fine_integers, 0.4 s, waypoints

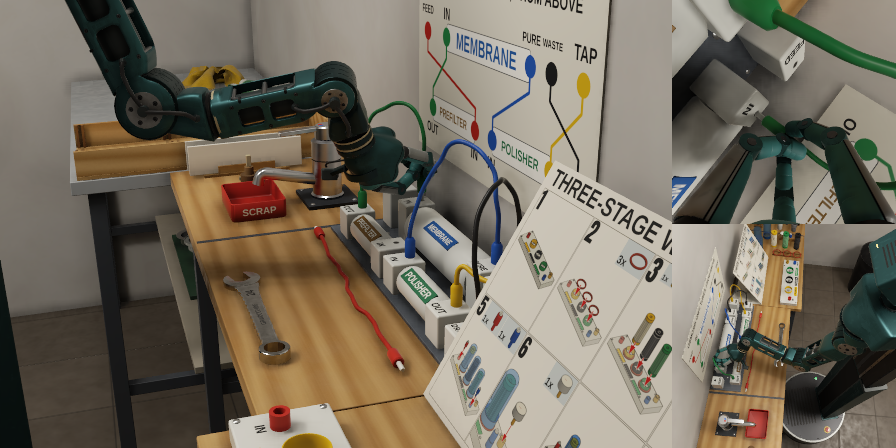R 577 -155 116, 88 19 -44, 43 9 90, 9, tips 0 18 129, 9 5 151, -9 5 150. Base. Camera -184 -1300 538, 44 83 -34, 88 -48 -3
57673,-15517,11624,13911,17195,10742,898,0,1761,12916,908,524,15063,-890,514,15041,0,0,0

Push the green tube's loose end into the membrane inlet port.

57264,-15627,11634,13925,17204,10728,1211,0,1759,12885,-1109,-628,13648,1150,-651,13598,1,0,2
